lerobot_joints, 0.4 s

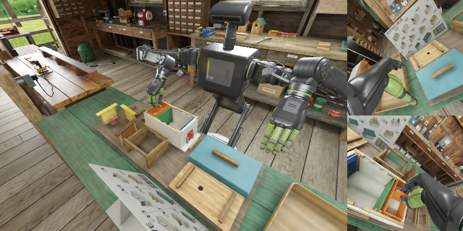R joints 99 51 -86 126 63 -87 77, 454 -164 161, 3 0 -100, 100 -4 3, 4, tips 14 37 124, 24 55 125, 6 56 125, -10 43 56, -22 41 51. L joints 103 77 -73 110 -97 86 -147, 452 365 252, 0 0 -100, -100 1 0, 96, tips 15 12 123, 21 -106 124, 4 -106 125, -13 -107 122, -28 -104 102. Torso joints 348. Base. Camera 917 359 646, -58 -51 -63, -64 77 -4
{"right_j1.pos": 99.0, "right_j2.pos": 51.1, "right_j3.pos": -85.8, "right_j4.pos": 126.4, "right_j5.pos": 63.3, "right_j6.pos": -86.8, "right_j7.pos": 77.3, "right_grip.pos": 4, "right_thumb_x.pos": 14.4, "right_thumb_y.pos": 36.7, "right_thumb_z.pos": 124.1, "right_index_x.pos": 24.1, "right_index_y.pos": 55.4, "right_index_z.pos": 125.1, "right_middle_x.pos": 5.8, "right_middle_y.pos": 55.9, "right_middle_z.pos": 125.2, "right_ring_x.pos": -9.9, "right_ring_y.pos": 42.8, "right_ring_z.pos": 55.7, "right_little_x.pos": -21.8, "right_little_y.pos": 41.4, "right_little_z.pos": 51.0, "left_j1.pos": 103.0, "left_j2.pos": 76.6, "left_j3.pos": -72.6, "left_j4.pos": 110.3, "left_j5.pos": -97.0, "left_j6.pos": 86.1, "left_j7.pos": -147.2, "left_grip.pos": 100, "left_thumb_x.pos": 15.1, "left_thumb_y.pos": 12.0, "left_thumb_z.pos": 123.1, "left_index_x.pos": 21.1, "left_index_y.pos": -105.6, "left_index_z.pos": 124.2, "left_middle_x.pos": 4.0, "left_middle_y.pos": -106.2, "left_middle_z.pos": 125.3, "left_ring_x.pos": -12.6, "left_ring_y.pos": -106.9, "left_ring_z.pos": 121.5, "left_little_x.pos": -28.2, "left_little_y.pos": -104.4, "left_little_z.pos": 102.2, "t1.pos": 347.9, "forward.pos": 0.0, "left.pos": 0.0, "turn_left.pos": 0.0}

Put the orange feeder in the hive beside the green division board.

{"right_j1.pos": 95.8, "right_j2.pos": 51.5, "right_j3.pos": -89.9, "right_j4.pos": 127.7, "right_j5.pos": 57.5, "right_j6.pos": -83.8, "right_j7.pos": 80.3, "right_grip.pos": 0, "right_thumb_x.pos": 14.9, "right_thumb_y.pos": 45.9, "right_thumb_z.pos": 121.1, "right_index_x.pos": 22.8, "right_index_y.pos": 51.3, "right_index_z.pos": 123.7, "right_middle_x.pos": 5.6, "right_middle_y.pos": 51.1, "right_middle_z.pos": 123.0, "right_ring_x.pos": -10.1, "right_ring_y.pos": 42.2, "right_ring_z.pos": 56.0, "right_little_x.pos": -21.3, "right_little_y.pos": 41.1, "right_little_z.pos": 51.5, "left_j1.pos": 103.0, "left_j2.pos": 76.6, "left_j3.pos": -72.6, "left_j4.pos": 110.3, "left_j5.pos": -96.9, "left_j6.pos": 86.2, "left_j7.pos": -147.2, "left_grip.pos": 100, "left_thumb_x.pos": 15.0, "left_thumb_y.pos": 12.0, "left_thumb_z.pos": 123.1, "left_index_x.pos": 21.1, "left_index_y.pos": -105.6, "left_index_z.pos": 124.2, "left_middle_x.pos": 4.0, "left_middle_y.pos": -106.2, "left_middle_z.pos": 125.3, "left_ring_x.pos": -12.6, "left_ring_y.pos": -106.9, "left_ring_z.pos": 121.5, "left_little_x.pos": -28.2, "left_little_y.pos": -104.4, "left_little_z.pos": 102.2, "t1.pos": 347.4, "forward.pos": 0.0, "left.pos": 0.1, "turn_left.pos": 0.0}
